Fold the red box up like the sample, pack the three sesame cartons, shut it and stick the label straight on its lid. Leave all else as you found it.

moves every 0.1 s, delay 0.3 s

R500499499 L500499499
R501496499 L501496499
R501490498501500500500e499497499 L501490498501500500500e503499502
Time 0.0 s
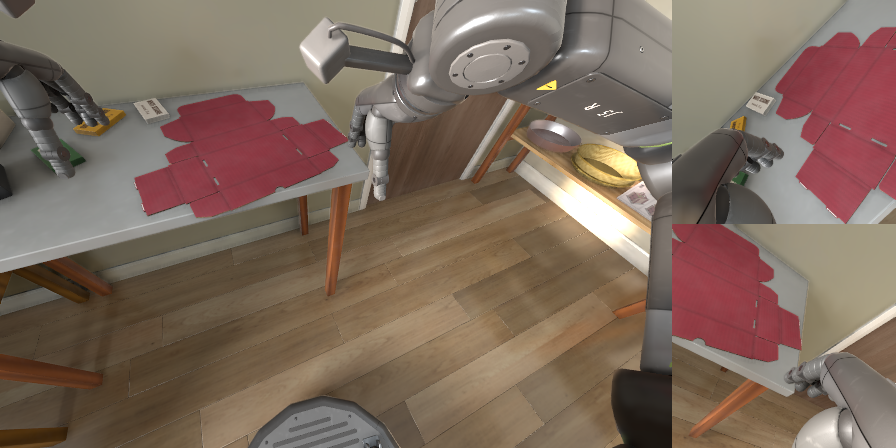C552 R515556322500600500476500597096t515488623i521606624m504606625r487607622l472604602e598529298 L418552320500600500524500403096t515512623i521394624m504394625r487393622l472396602e378542244 E486537

R501483497e498492497 L501482497e506494502
R500477497e498485495 L501476497e508487500
R501474498e498481494 L501473497e509482500
R501470499e498479494 L501470498e510481501
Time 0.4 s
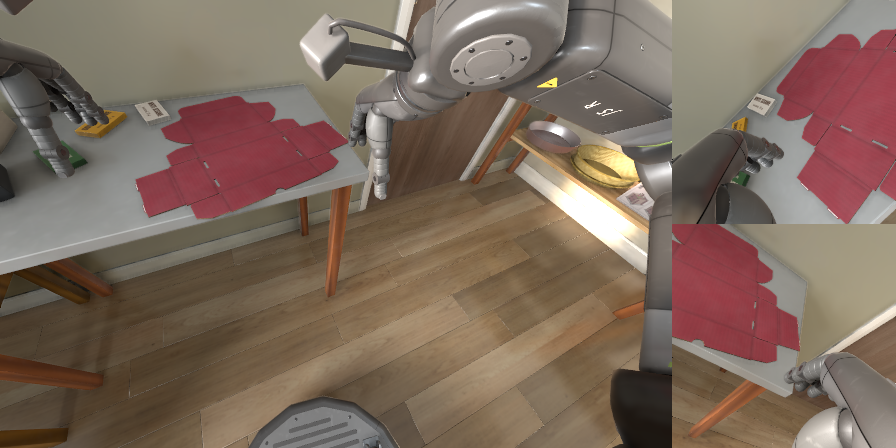C551 R515555322500600501476499597096t515488623i521606624m504606625r487607622l472604602e597531299 L418552321500600501524501403096t515512623i521394624m504394625r487393622l472396602e379544245 E486537

R501472499e498478493 L500472499e509480500
R500475499e499478493 L500475500e508480498
R500476499e500478493 L501476500e507479497
R500477500e500478493 L501476500e507480498
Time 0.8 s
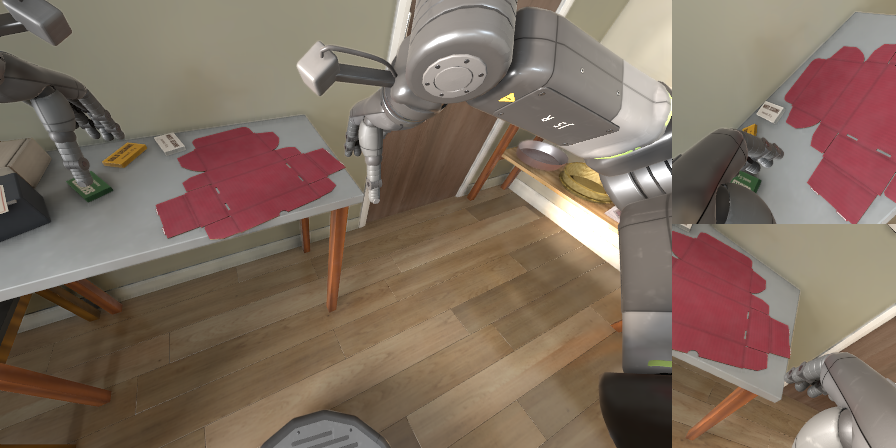C548 R513557330500600501476499597096t515488623i521606624m504606625r487607622l472604602e594536305 L416553328500600501524501403096t515512623i521394624m504394625r487393622l472396602e380550252 E486537

R500479500e500480493 L501479500e506481497
R500478500e500479494 L500478500e506481497
R500478499e500479494 L500478500e506481498
R500478499e500480494 L500479499e506482499
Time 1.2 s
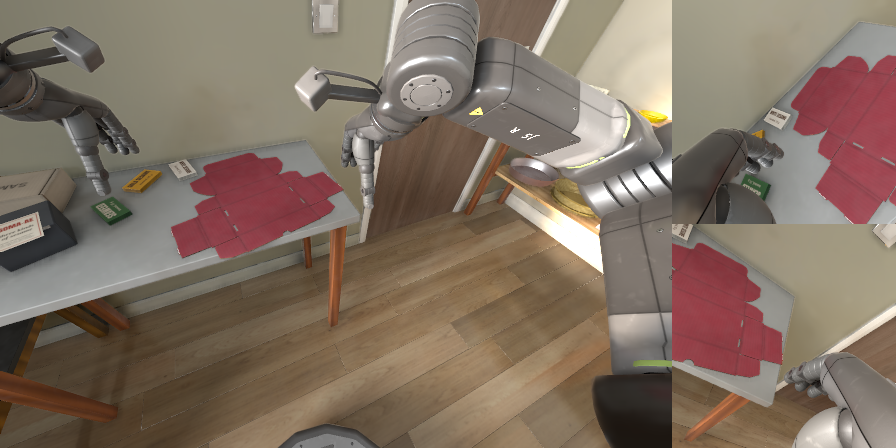C545 R511560337500600501476499597096t515488623i521606624m504606625r487607622l472604602e592539309 L414556335500600501524501403096t515512623i521394624m504394625r487393622l472396602e381553258 E486537

R501480500e500481495 L500480499e506483498
R501479500e500480495 L500479500e506482499
R500480500e499481496 L501480500e506483500
R500482500e499483497 L501482500e506486501
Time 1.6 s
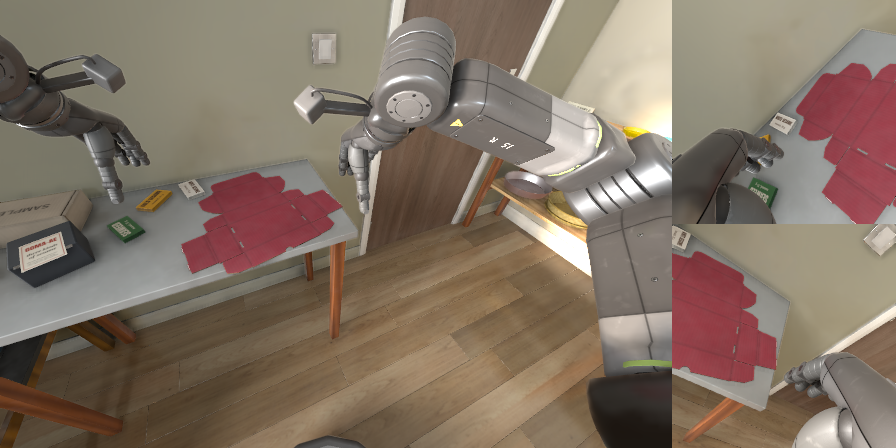C542 R509562342500600501475500597096t515488623i521606624m504606625r487607622l472604602e590541312 L412558340500600501524501403096t515512623i521394624m504394625r487393622l472396602e382556262 E486537

R500484500e499485497 L500484500e506488501
R500487499e500487497 L500487500e506490500
R500490499500500500500e500489498 L500491499500500500500e506493500
R501496499 L501497499e505499502
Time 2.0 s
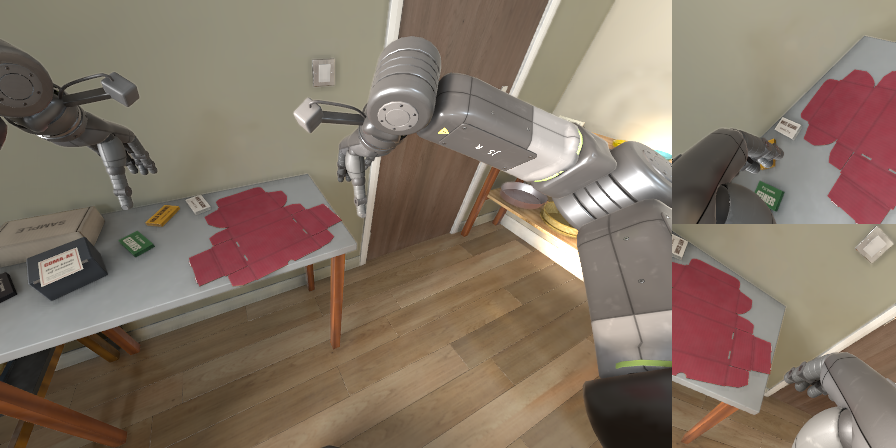C540 R508564346500600501475499597096t515488623i521606624m504606625r487607622l472604602e589542314 L411560344500600501524501403096t515512623i521394624m504394625r487393622l472396602e384559266 E486537

R501500500
hold
L500496499500500500500
hold
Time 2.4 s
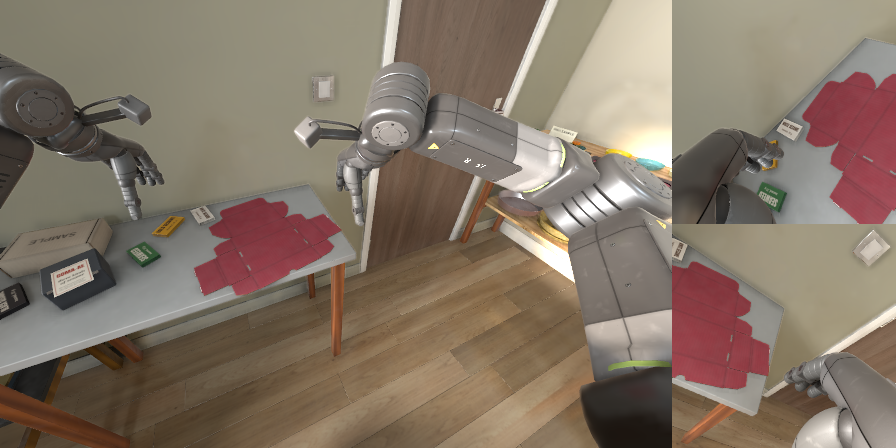C539 R508568349500600500475500597096t515488623i521606624m504606625r487607622l472604602e589544316 L411564347500600500524500403096t515512623i521394624m504394625r487393622l472396602e385563269 E486537

hold
B504499502
B513497508
B526495516
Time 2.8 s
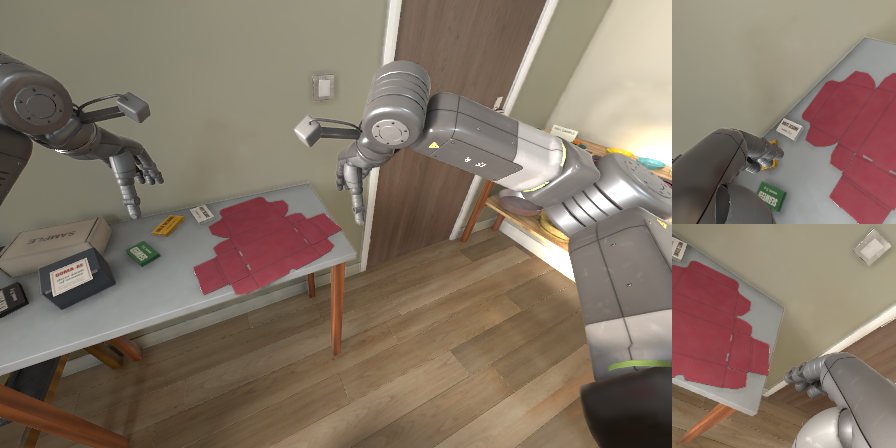C539 R508567349500600500475500597096t515488623i521606624m504606625r487607622l472604602e589544316 L410564347500600500524500403096t515512623i521394624m504394625r487393622l472396602e385562268 E486537

R500501503499500500500 B537493523
R499502505 B546491528
B552489532
B556489534
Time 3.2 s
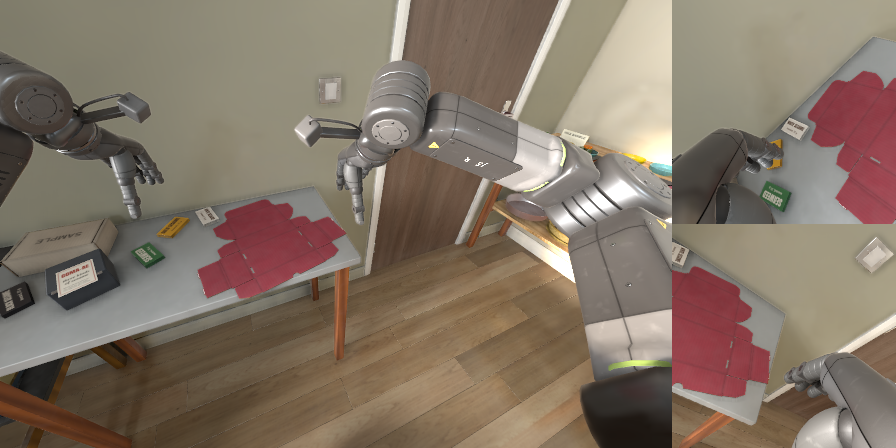C539 R508567350500600501475499597096t515488623i521606624m504606625r487607622l472604602e589544315 L410563347500600501524501403096t515512623i521394624m504394625r487393622l472396602e386563270 E486537

B556489534
L500498497 B554490532
B547491529
B539493524
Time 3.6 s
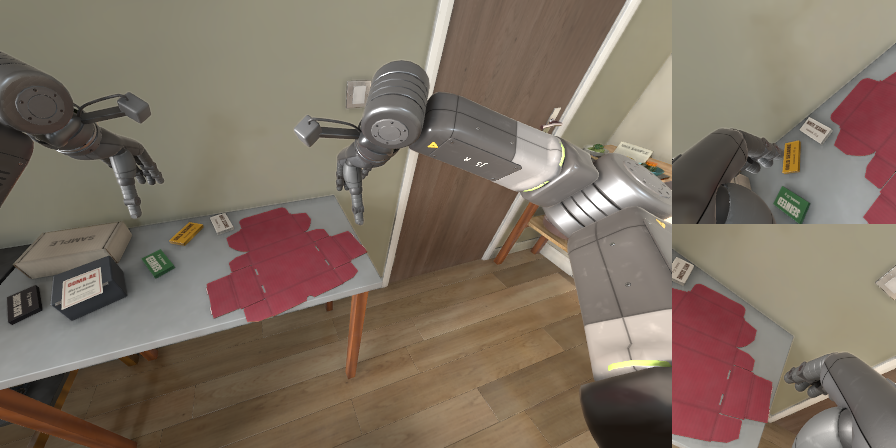C539 R507567349500600500475500597096t515488623i521606624m504606625r487607622l472604602e589544311 L410564347500600500524500403096t515512623i521394624m504394625r487393622l472396602e386562267 E486537

B529494518
B517497511
hold
hold
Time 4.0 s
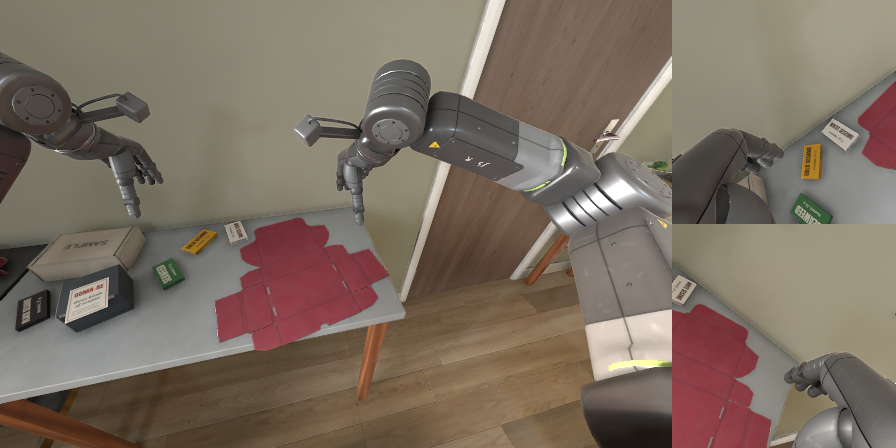C540 R508567348500600500475500597096t515488623i521606624m504606625r487607622l472604602e589544312 L411564346500600500524500403096t515512623i521394624m504394625r487393622l472396602e386562266 E486537

hold
hold
hold
hold
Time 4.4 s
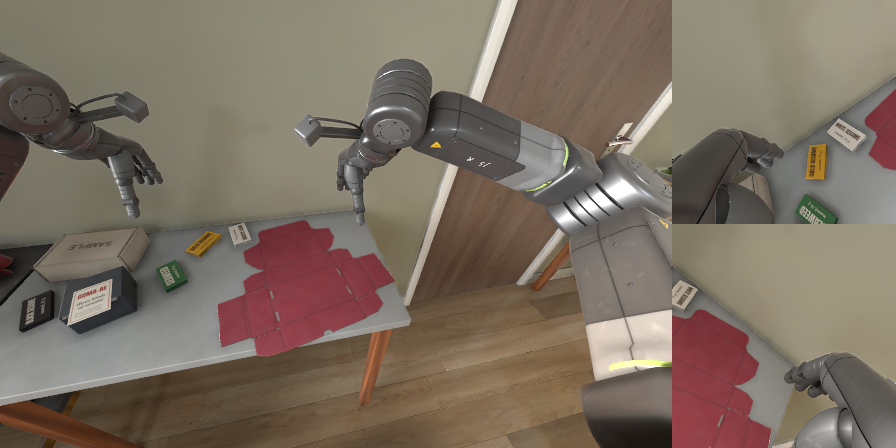C539 R508567348500600500475500597096t515488623i521606624m504606625r487607622l472604602e589544316 L411563346500600500524500403096t515512623i521394624m504394625r487393622l472396602e385562268 E486537

hold
hold
hold
hold
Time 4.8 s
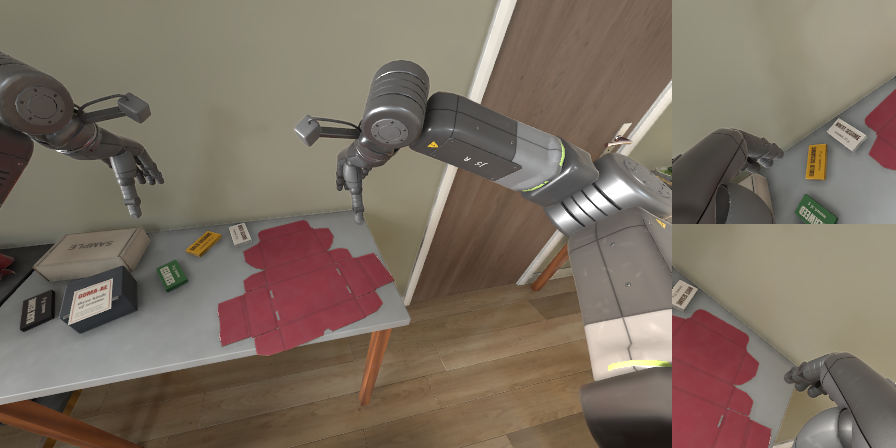C539 R508567349500600500475500597096t515488623i521606624m504606625r487607622l472604602e588544315 L410564347500600500524500403096t515512623i521394624m504394625r487393622l472396602e385562268 E486537

hold
R500500499
R498501498499499501500
R495503495497499503500
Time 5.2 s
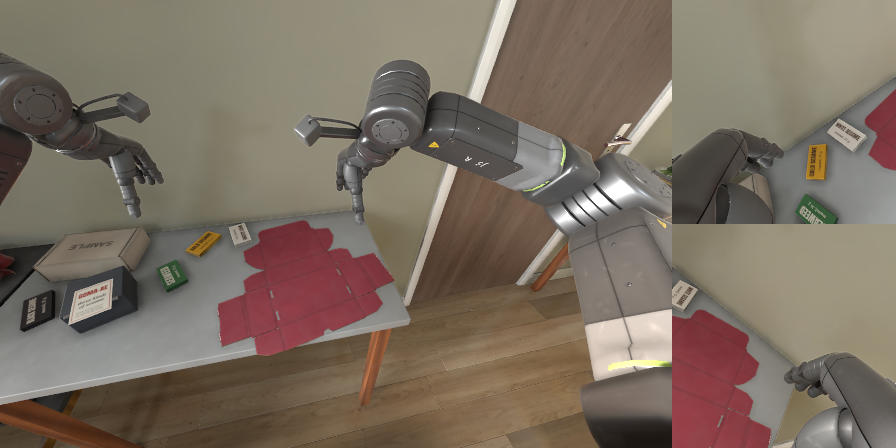C539 R508567349500600500475500597096t515488623i521606624m504606625r487607622l472604602e588544316 L410563347500600500524500403096t515512623i521394624m504394625r487393622l472396602e385562269 E486537

R493504492494498505500e501503500
R490506490492497507500e503502499
R487507488490497509500e502501499
R484508484488497511500e503503499
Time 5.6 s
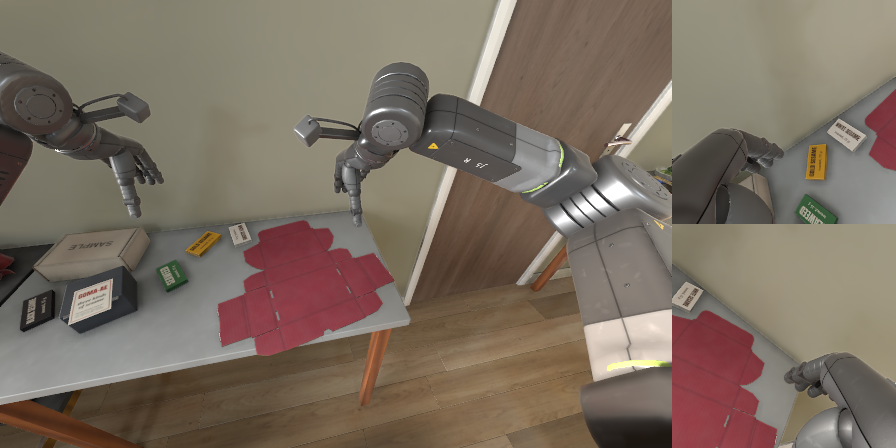C539 R506568348498600497474502597096t515488623i521606624m504606625r487607622l472604602e588545316 L411563347500600500524500403096t515512623i521394624m504394625r487393622l472396602e385562268 E486537

R482507481486497513500e503505499
R480506478484497515500e504508499
R479503477481498517500e503507499
R477499475479499519500e503508499
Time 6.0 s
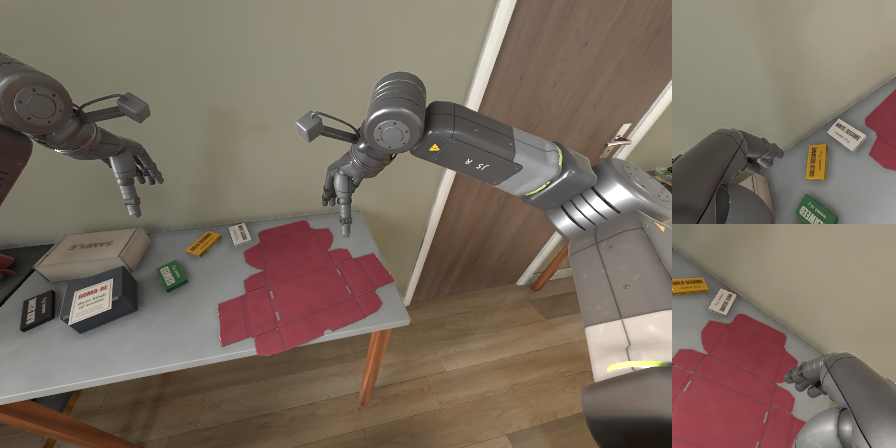C539 R500572342485597481469513594096t515488623i521606624m504606625r487607622l472604602e589546315 L411564347500600500524500403096t515512623i521394624m504394625r487393622l472396602e385563269 E486537

R476494475477501521500e506510498
R475489475474502523500e505510498
R477483478471504524500e507509497
R478476483469506525500e507511497
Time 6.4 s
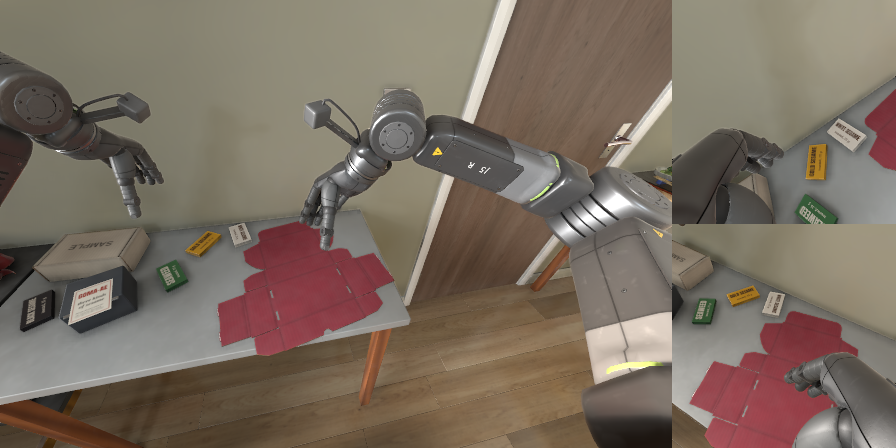C539 R490572331464582456461530587096t515488623i521606624m504606625r487607622l472604602e591548315 L410563347500600500524500403096t515512623i521394624m504394625r487393622l472396602e385563268 E486537

R480470489467509525500e506510497
R483464498465511526500e505509497
R487461507462514526500e505511497
R492459518460516526500e505512497
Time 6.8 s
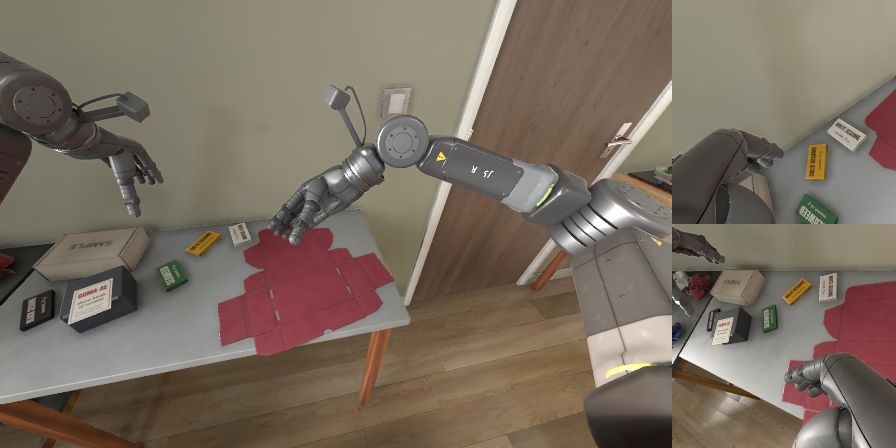C539 R479563322439541433453549573096t515488623i521606624m504606625r487607622l472604602e593552314 L411563347500600500524500403096t515512623i521394624m504394625r487393622l472396602e385562269 E486537

R497459528459517526500e505511497
R502462537458518525500e504510497
R507467543456518523500e502510498
R511473547455518522500e502509498
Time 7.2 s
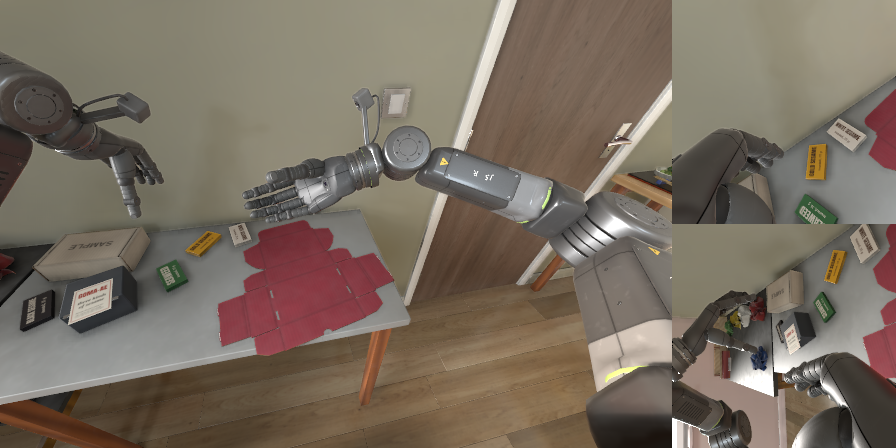C539 R473545327421480442445565552096t515488623i521606624m504606625r487607622l472604602e596556313 L410563347500600500524500403096t515512623i521394624m504394625r487393622l472396602e385563269 E486537

R514480550454517521500e501509499
R516489550454516519500e499508500
R517498548453515518500
R517508544453514517500
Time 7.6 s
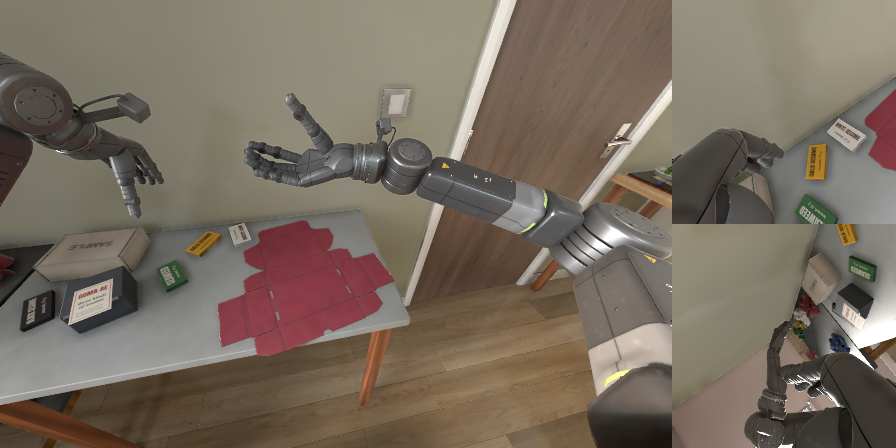C539 R476531348427432492432570524096t515488623i521606624m504606625r487607622l472604602e597560312 L411564347500600500524500403096t515512623i521394624m504394625r487393622l472396602e385563269 E486537

R517518541452513516500e497508501
R519528538452512514500e496509501
R521538534451512513500e498509500
R523546528451512512500e501509498
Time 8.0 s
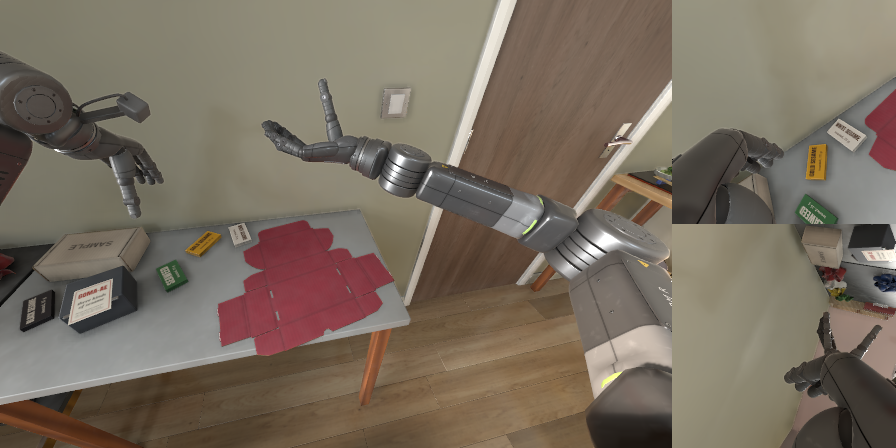C539 R484531370450432553418557495096t515488623i521606624m504606625r487607622l472604602e597563312 L410563347500600500524500403096t515512623i521394624m504394625r487393622l472396602e385562268 E486537

R526553522450512511500e500511498
R528557516450513510500e501512497
R529559507452512509500e504512495
R530559499452512509500e505512494
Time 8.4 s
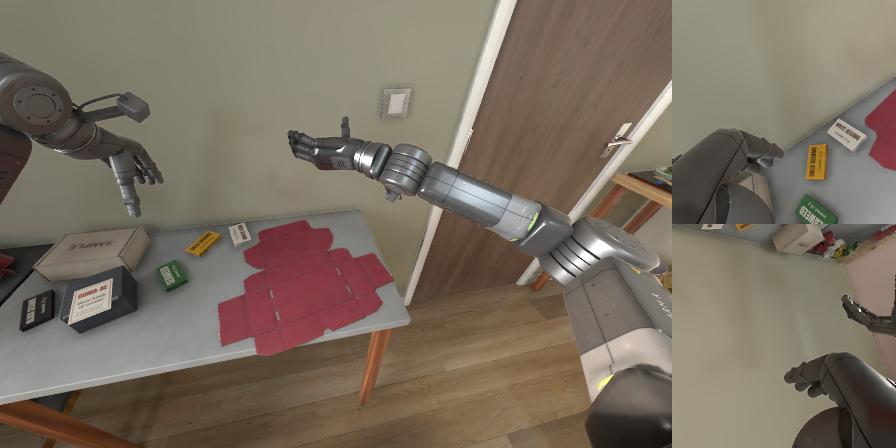C539 R493550386471479593408531478096t515488623i521606624m504606625r487607622l472604602e596566311 L411563347500600500524500403096t515512623i521394624m504394625r487393622l472396602e385563268 E486537

R529556491453512509500e505512494
R528552485455511508500e505511494
R525545479458510508500e506511493
R523537475461508507500e505510493
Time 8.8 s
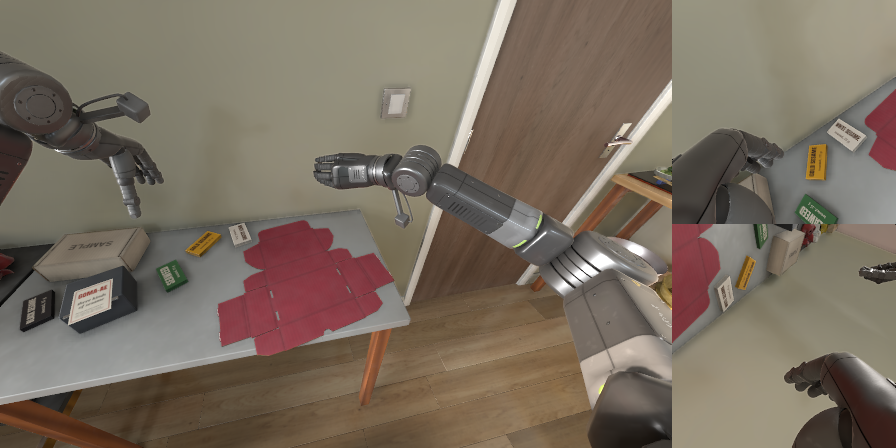C539 R506577388486542590402505483096t515488623i521606624m504606625r487607622l472604602e598572309 L411563347500600500524500403096t515512623i521394624m504394625r487393622l472396602e385562268 E486537

R520529473463507507500e505509493
R517522473466505507500e504508494
R514517473470504506500e504507494
R513512475474503505500e504506494
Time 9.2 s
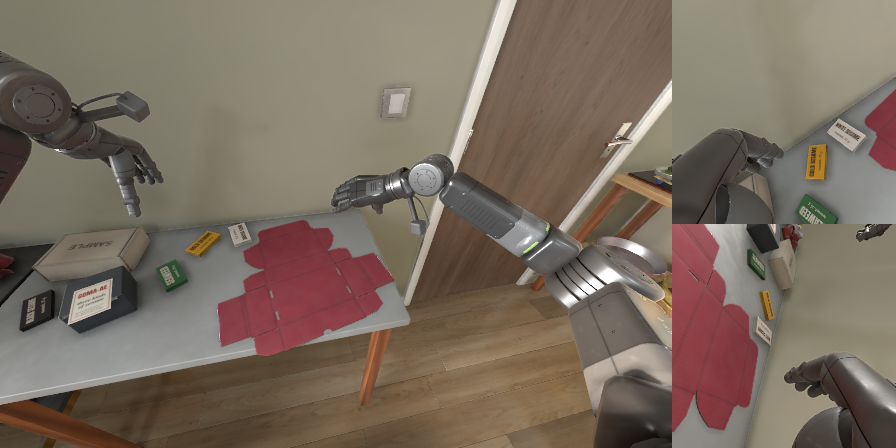C539 R516597378489584552401488498096t515488623i521606624m504606625r487607622l472604602e601576306 L410563347500600500524500403096t515512623i521394624m504394625r487393622l472396602e385562268 E486537

R511507477477503505500e503505496
R509504480480502504500e503505496
R507502482483501504500e502504497
R506499486488500503500e501503498
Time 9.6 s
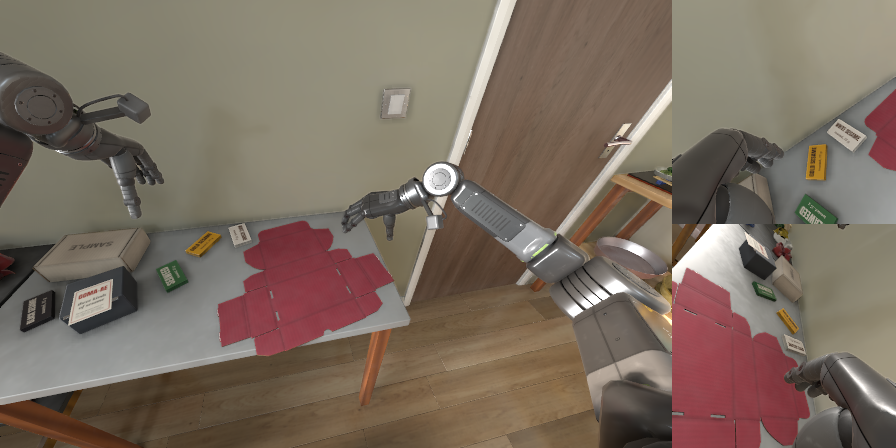C539 R522605367483597515402482510096t515488623i521606624m504606625r487607622l472604602e603579303 L410564347500600500524500403096t515512623i521394624m504394625r487393622l472396602e385563268 E486537

R505499489491500502500
R503500493494500501500
R501499496497500501500
hold
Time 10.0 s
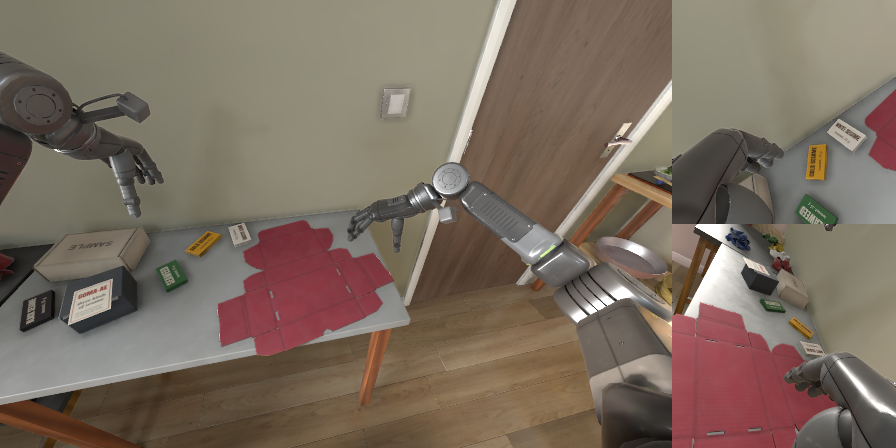C539 R525605359478597494403480515096t515488623i521606624m504606625r487607622l472604602e604581302 L410563347500600500524500403096t515512623i521394624m504394625r487393622l472396602e385562268 E486537

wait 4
R500498499
hold
hold
hold
L500500499
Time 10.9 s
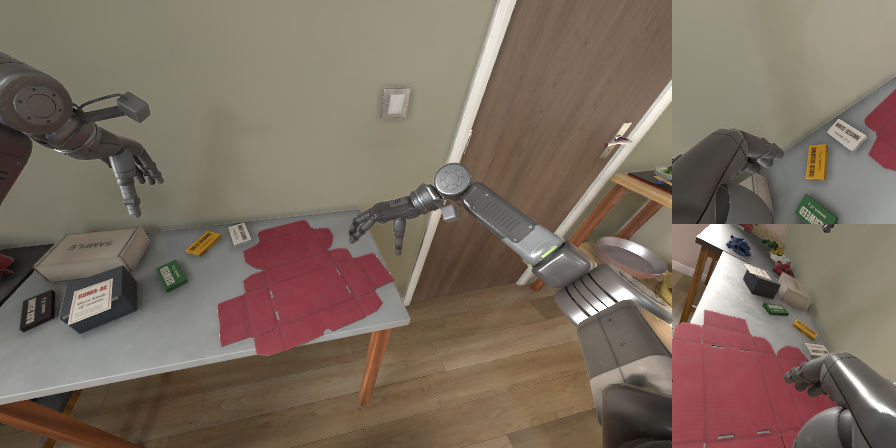C539 R525605358477597490404479516096t515488623i521606624m504606625r487607622l472604602e604581301 L410563347500600500524500403096t515512623i521394624m504394625r487393622l472396602e385562268 E486537

L504506499501501501500
L511517500501503503500
L519530499502505504500
L529542497504508505500e503531496
L538551493505511505500e505540493
L547555486506513504500e506544489
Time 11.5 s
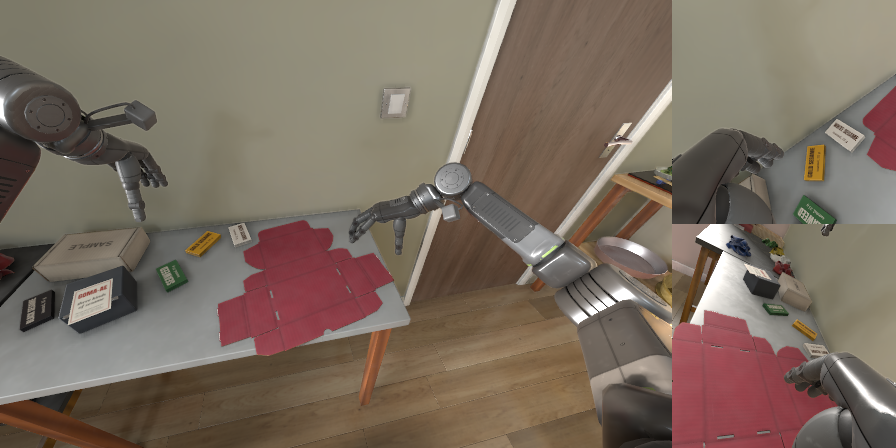C539 R525605358477597490404479516096t515488623i521606624m504606625r487607622l472604602e604581301 L412567347498600501523501403096t515512623i521394624m504394625r487393622l472396602e385564268 E486537

L553554478507515502500e506544485
L556550470507516499500e506544481
L556544464507516497500e507541479
L551533462506515495500e507535479
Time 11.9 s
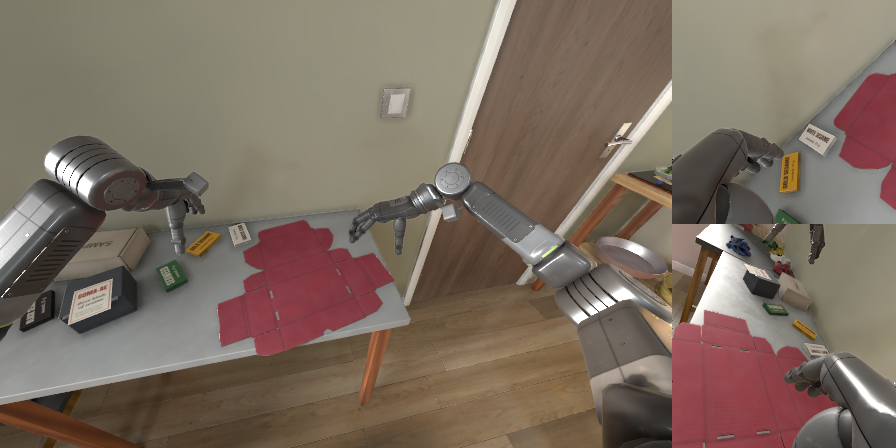C539 R525605358477597490404479516096t515488623i521606624m504606625r487607622l472604602e604581301 L427587345492599508508509401096t515512623i521394624m504394625r487393622l472396602e387579265 E486537

L544524463505513495500e507529481
L535515469504510495500e506523484
L522508479503506496500
L510503490501503497500
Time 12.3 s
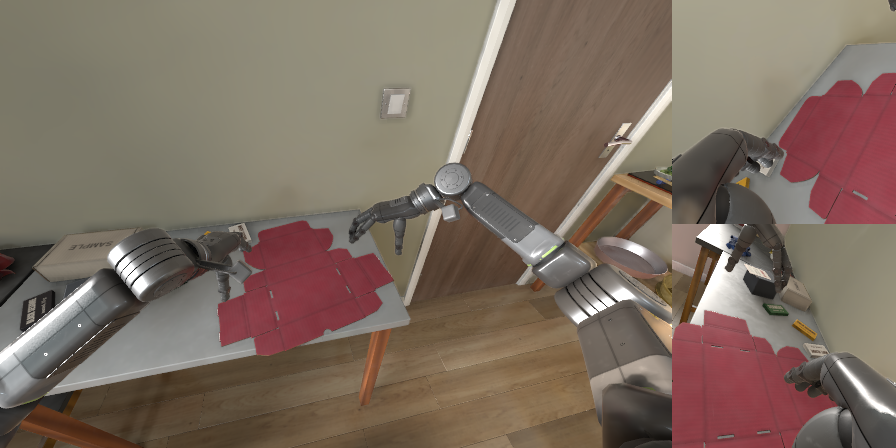C539 R525605358477597490404479516096t515488623i521606624m504606625r487607622l472604602e604581301 L450605333498598519487519403096t515512623i521394624m504394625r487393622l472396602e390596257 E486537

hold
hold
L499499499
hold
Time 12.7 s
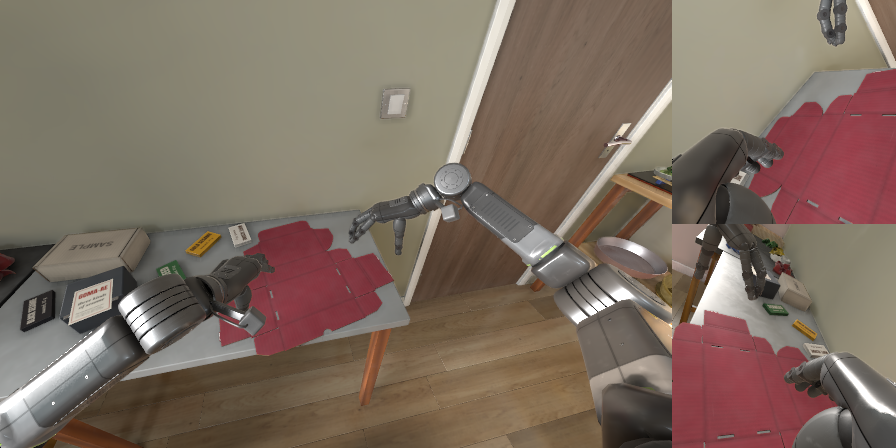C539 R525606358477597490404479516096t515488623i521606624m504606625r487607622l472604602e604581302 L461610324505597524478524405096t515512623i521394624m504394625r487393622l472396602e391603253 E486537

hold
L499498498
hold
L499498498
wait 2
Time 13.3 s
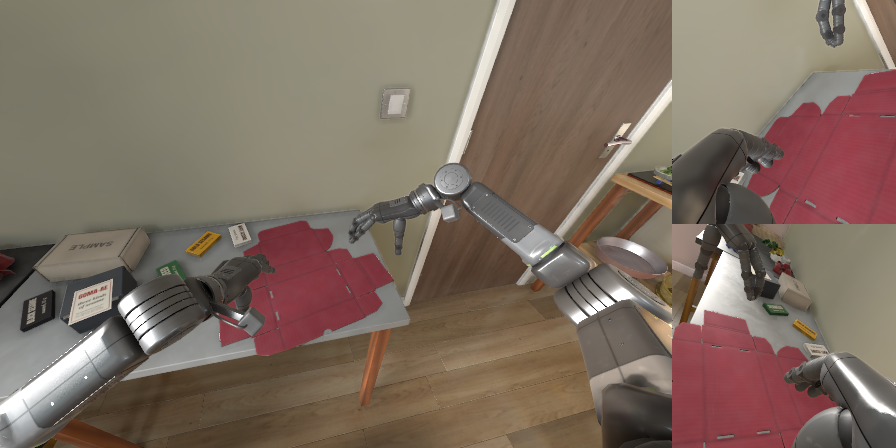C539 R525606358477597490404479516096t515488623i521606624m504606625r487607622l472604602e604581302 L461609324506597523478524405096t515512623i521394624m504394625r487393622l472396602e391603253 E486537

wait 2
Li501500500r500511501l500502501
Li502500500m501500500r500542494l502524507
Lm502500500r502564467l506554496
Li502500500r503553448l507562468
Lr502525453l504539454
Ll502513465
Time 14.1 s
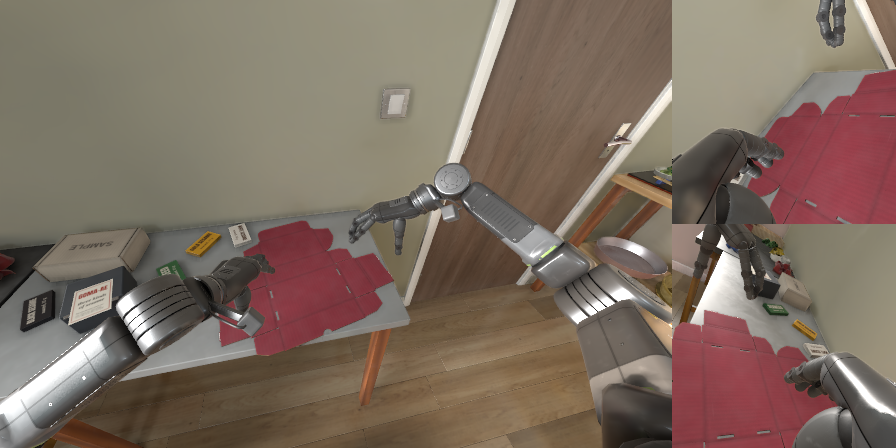C539 R525606358477597490404479516096t515488623i521606624m504606625r487607622l472604602e604581302 L461609324506597523478524405096t515512623i522395624m504394625r487408622l472401605e391603252 E486537

Ll501500485
Lr500499497l501500497
Lr500500498l501500498
Ri501500500r500489501l500498501 Ll500500498
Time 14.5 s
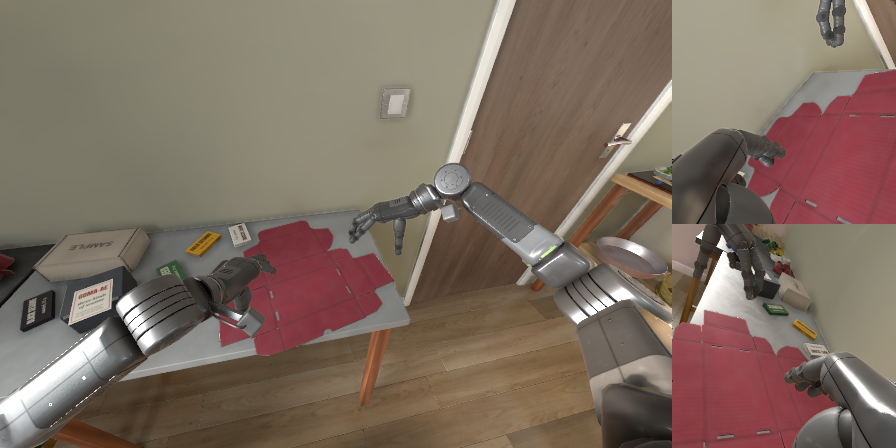C539 R525606358477597490404479516096t515488623i521606624m504606625r487607622l472604602e604581302 L461609324506597523478524405096t515512623i524395624m506394625r490460569l478461566e391603252 E486537

Ri502500500m501500500r500458494l502476507
Rm502500500r502436467l506446496 Ll500500498
Ri502500500m502500500r503448447l507438468
Rr502475453l504461454
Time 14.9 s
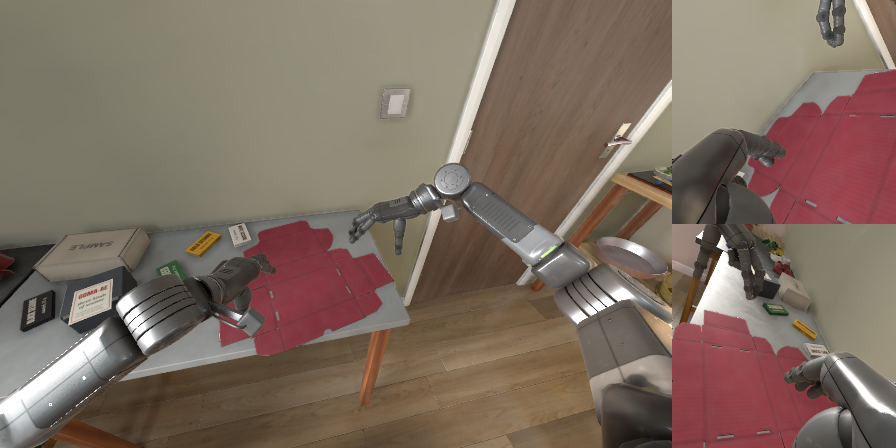C539 R525606358477597490404479516096t515488623i522606624m504606625r487600622l472603603e604581302 L461609324506597523478524405096t515512623i524395624m506394625r490460566l479461562e391603252 E486537

Rl501488464 Ll500500499
Rr500500493l501500483
Ri500498501r500500497l501500495 Li500502501
R494503500500500498500t500506501i500491501m500494500l501500497 L503501499499498500500t500494501i500509501m500506500
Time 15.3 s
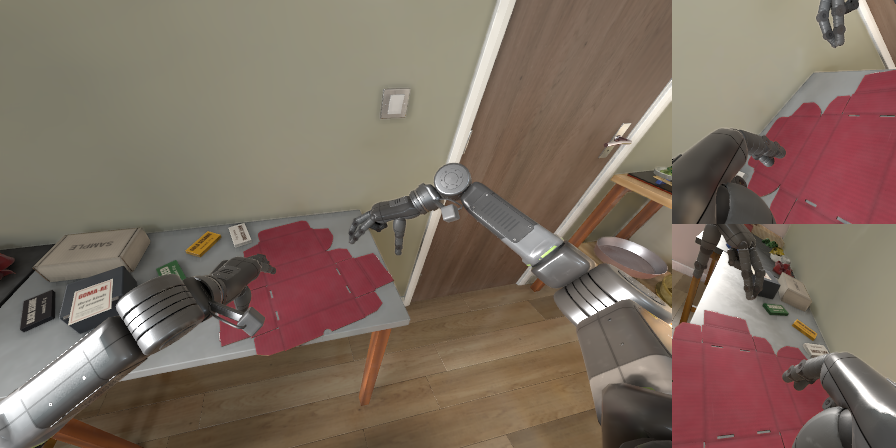C539 R525606358477597490404479516096t515488623i524605624m506606625r490540571l478538570e604581302 L461609324506597523478524405096t515512623i524395624m506394625r490460566l479461560e391603252 E486537

R487510504500501496500t500511501i500486501m500488500l500500498 L508505499496495500500t500489501i500514501m500512500
R481516506501501494500t500511501i500488500m500488500 L511510500494492500500t500489501i500512500m500512500
R480519507502500493500t500512500i500490499m500488500 L511513500493491500500t500488500i500510499m500512500
R481520506502500493500t500512500i500496500m500488500 L510515500493492499500t500487500i500511500m500512500
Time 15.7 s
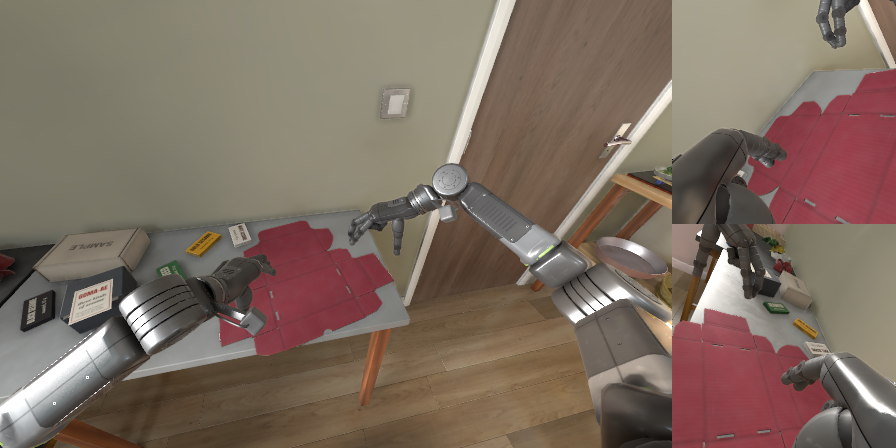C539 R524607359479597490403481516095t515491624i524599626m506603625r490540566l479539561e603581302 L461610324505597522480523405095t515509624i524401626m506397625r490460566l478461560e392603253 E486537

R483520505501500494500t500506500i500495500m500495500 L509516499493492499500t500487500i500512500m500512500
R484521504501501494500t500505500m500495500 L508517499493491500500t500487500i500512500m500512500
R485522505502501493500t500505500i500496500m500499500r500501499 L507519499493491500500t500489500i500505500m500511500
R487524504502500493500t500513500i500493500m500495499r500501498l501501498 L506521500493491499500t500497500i500504500m500505500
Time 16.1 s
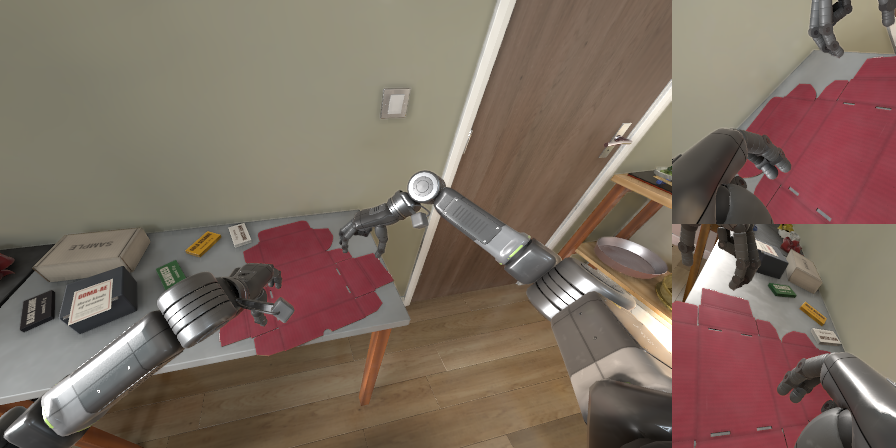C539 R517615361488599491402490517067t515506624i524588625m506587625r490540566l478539560e596583306 L466616324504599513492513401064t515493624i524416625m506413625r490460566l478461560e399606258 E486537

R489525503502500493500t500503500i500498500m500498500r500501500l501500500 L505522500493492499500t500498500m500504500
R492525501502501492500t500497500i500501500m500499500r500500501 L504522500493492500500t500499500
R495525500502501493500t500494500l500500501 L502523500493492500500t501488498i499506499m500506498r500499498l501499498
R497523499501500495500 L501523499495493500500t500499500i500501500m500501500r500499500l501500500
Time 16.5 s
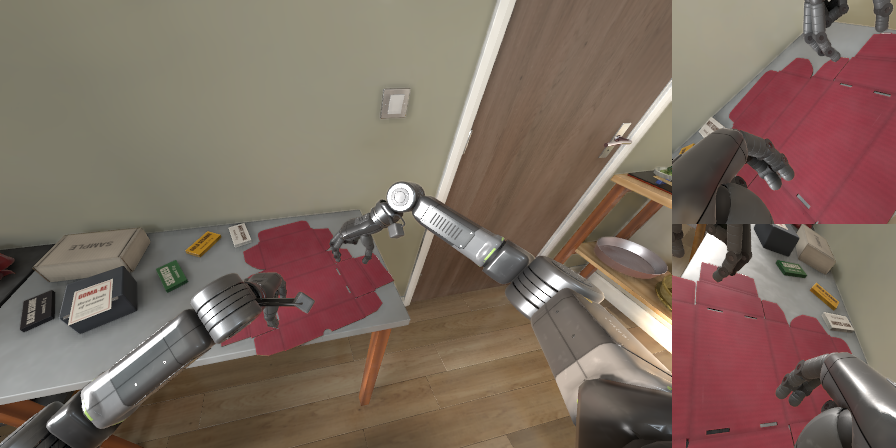C539 R511625364497600493401499517053t515514624i524582625m506584625r490540565l479539559e590585309 L469624323504600503505503400044t515483624i524424625m506424625r490460566l478461560e406610260 E486537

R499520499 L500522499497495500500t500491499i500505499m500504499r500499499l501500499
R499516499m500501500 L500519499t499504501i501497501m501497501r500500501l500500501e500504495
R499514499501500500500 L500518499499499499500
R500512499 L499516499
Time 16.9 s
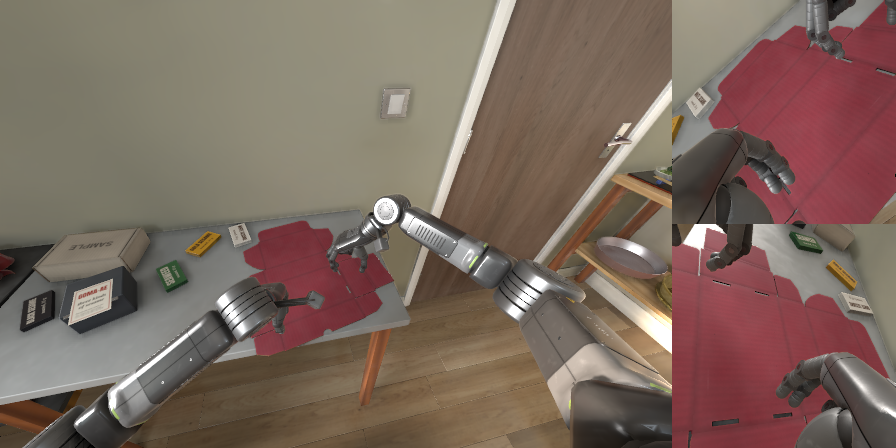C539 R510636364506600495402507518059t515510624i524584625m506584625r490540566l479539560e585588310 L470634323504600495515494401035t516478624i523428625m506428625r490460565l479461559e410613260 E486537

R500509499 L499512499500500500500i500499500m500499500
R500506499 L499507499
hold
hold
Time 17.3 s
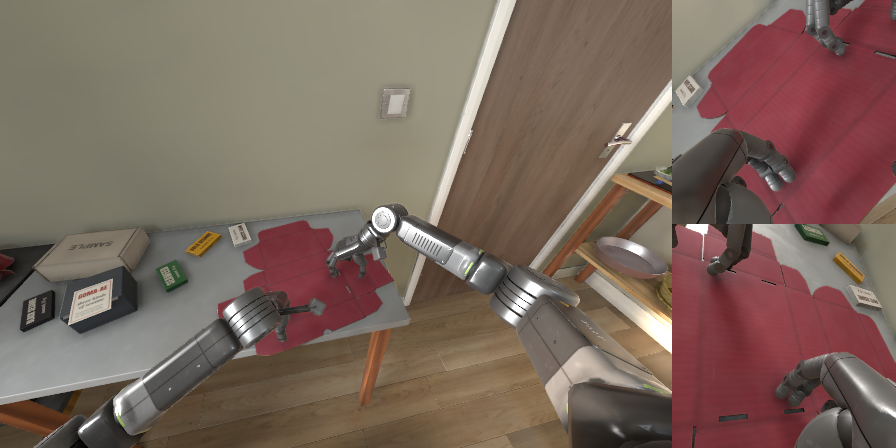C539 R510642364506600495402507518060t515510624i524584625m506584625r490540566l479539560e584591309 L470642323505600493516492402039t515480624i524426626m507426625r490460566l479461560e411615257 E486537

R503503491499504499500e510499496 L496503497499504500500
R505503481499508499500m501501501e520499491 L492503494499508500500m500499501
R507503475499510499500 L489503492499510500500
R507503474499510499500 L489503492499510500500i499499500
